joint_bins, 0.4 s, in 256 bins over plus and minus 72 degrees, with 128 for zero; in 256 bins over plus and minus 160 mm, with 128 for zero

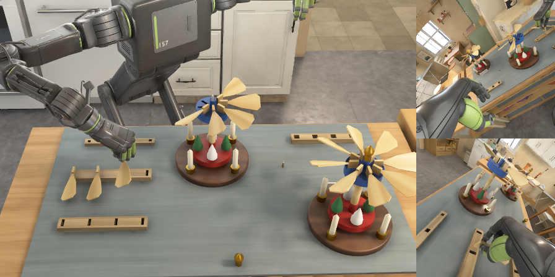R joints 114 83 -111 103 118 -64 -37, 417 -355 89, -7 5 -100, 61 79 0, 0, tips 15 40 124, 18 55 125, 7 44 69, -10 40 61, -21 39 55. L joints 109 70 -57 115 106 -97 23, 360 267 310, 0 0 -100, -87 49 0, 32, tips 15 -23 124, 24 -71 125, 6 -70 126, -10 -40 66, -21 -39 60. Torso joints 358. Base. Camera 1348 -704 1008, -63 42 -66, 55 83 0

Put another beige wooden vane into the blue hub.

148 120 130 152 89 127 219 0 128 128 128 128 128 128 128 128 125 128 128 126 128 129 126 128 128 128 128 128 128 128 86 128 128 128 128 128 128 128 128 128 128 128 128 128 128 128 129 128 128 128
